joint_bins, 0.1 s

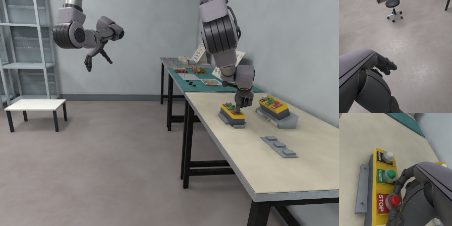R joints -27 23 94 21 -30 3, 300 -411 863, -1 0 -100, 100 0 -1, 13, tips 15 27 109, 23 67 110, 5 44 74, -11 40 66, -27 38 59. L joints -27 -4 126 -30 -96 123, 251 345 1023, 40 -8 -92, 49 -82 28, 96, tips 15 12 123, 26 -105 124, 5 -106 125, -16 -106 122, -40 -102 103. Torso joints 679. Base. Camera -776 -497 1211, 87 36 -34, 39 -92 4

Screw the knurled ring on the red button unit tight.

128 124 127 108 127 153 0 129 125 127 128 127 127 128 128 128 128 128 128 128 128 128 128 128 128 128 128 128 255 128 128 128 128 128 128 128 128 128 128 128 128 128 128 128 128 128 128 128
